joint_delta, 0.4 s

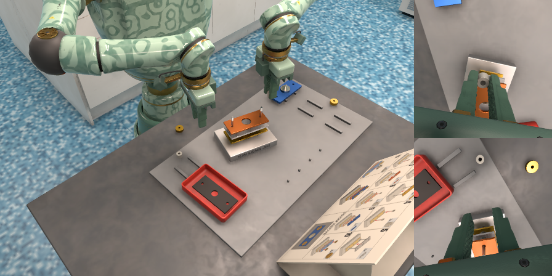R joints 96 30 -94 99 121 -102 20, 473 -110 1022, 1 2 -100, -99 15 -1, 27. L joints 93 25 -89 89 123 -110 1, 501 103 1027, 0 1 -100, 99 -16 0, 15. Torso joints 370. Base. Camera 1038 -434 1668, -57 35 -74, 54 84 -2

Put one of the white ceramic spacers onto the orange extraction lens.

R424595483556400553451500 L528416502406528483504496 B500500500
